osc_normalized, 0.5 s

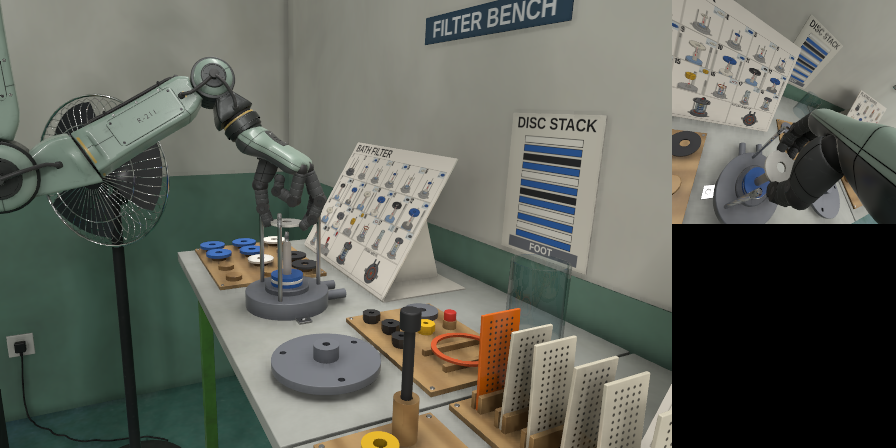R 456 215 154, 0 0 -100, 100 0 0, 48, tips 20 22 149, 31 88 150, 8 89 150, -13 52 67. Base. Camera 657 -651 353, -13 97 -23, 99 13 1

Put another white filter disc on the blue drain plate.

[-0.001, -0.011, -0.113, 0.000, 0.000, 0.000, 0.42, 0.000, 0.000, 0.000, 0.000, 0.000, 0.000, 0.000, 0.000, 0.000, 0.000, 0.000, 0.000, 0.000, 0.000, 0.000]
